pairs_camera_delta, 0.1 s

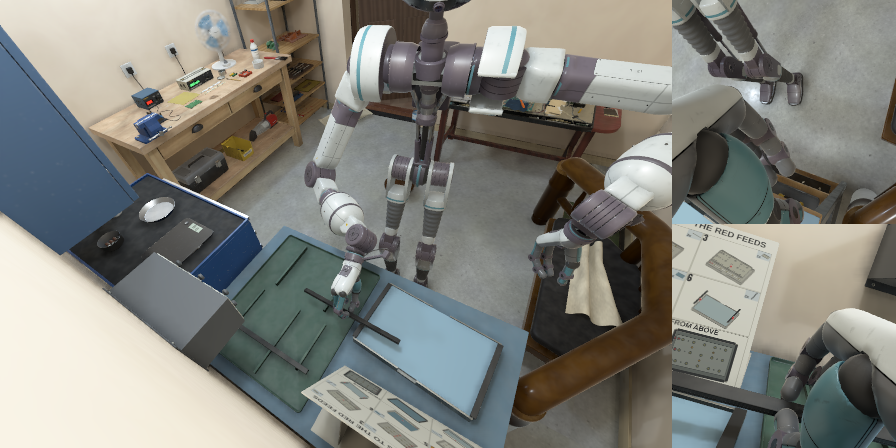R 37 292 968, 5 97 25, -65 22 -73, 1, tips 24 42 133, 28 72 135, 9 55 79. L 614 142 842, 17 92 35, 21 31 -93, 25, tips 21 -35 153, 30 -81 155, 6 -81 155. Base. Camera 992, -10 -66 -74

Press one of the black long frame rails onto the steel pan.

R: position x=+58 y=-8 z=-3 rotation rx=-0.9 ry=+0.3 rz=+0.8 grip=-1 thumb thumb_x=+1 thumb_y=+10 thumb_z=-4 index index_x=+1 index_y=-9 index_z=-4 middle middle_x=+0 middle_y=+0 middle_z=+0 | L: position x=+0 y=+1 z=+0 grip=-1 thumb thumb_x=+0 thumb_y=+0 thumb_z=+0 middle middle_x=+0 middle_y=+0 middle_z=+0 | base forward=+0 left=+0 turn_left=+0.0
